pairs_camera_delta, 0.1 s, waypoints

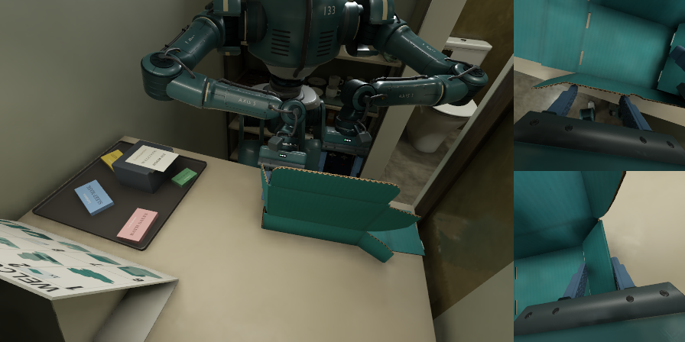R 46 65 651, -17 98 14, -98 -18 10, 43. L 213 8 698, -9 87 48, -98 -16 11, 75. Base. Camera 529, 4 -74 -67

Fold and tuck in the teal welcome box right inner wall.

R: position x=-4 y=+10 z=+10 rotation rx=+0.2 ry=-0.8 rz=+5.4 grip=-10 | L: position x=+0 y=+0 z=+0 rotation rx=+0.6 ry=-0.1 rz=-0.6 | base forward=+0 left=+0 turn_left=+0.0
